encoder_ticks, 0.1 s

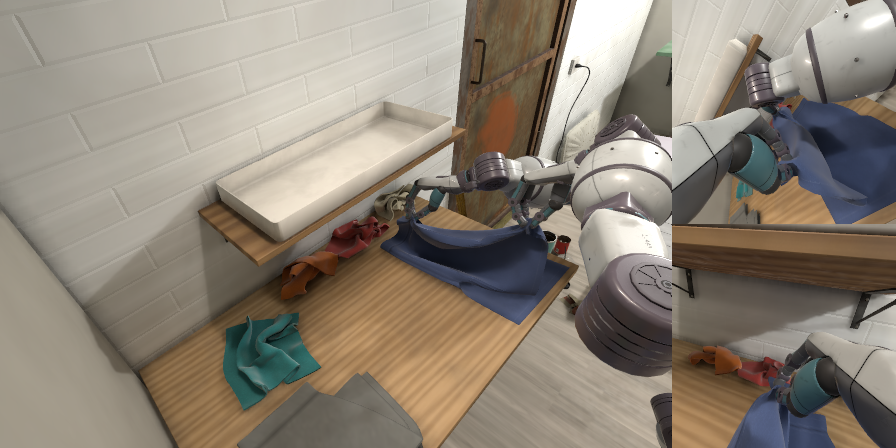R joints 61 46 -17 107 23 -69 66, 852 -392 142, 44 23 -87, 79 -55 26, 0, tips 24 53 151, 34 69 155, 5 67 153. L joints 126 1 -86 111 54 -100 63, 571 -254 243, 22 32 -92, -81 58 0, 0, tips 23 -51 151, 32 -71 155, 7 -68 153. Torso joints 374. Base. Camera 825 540 844, 23 -76 -61, -97 -20 -11
2739,2574,1855,3262,2314,1268,2794,0,24,53,151,34,69,155,5,67,153,3485,2060,1067,3314,2661,914,2762,0,23,-51,151,32,-71,155,7,-68,153,374,0,0,2048

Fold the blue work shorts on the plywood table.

2739,2574,1855,3263,2314,1267,2794,0,25,77,139,29,48,145,7,60,149,3484,2061,1068,3315,2661,914,2762,0,25,-78,139,29,-49,145,7,-59,149,374,0,0,2048
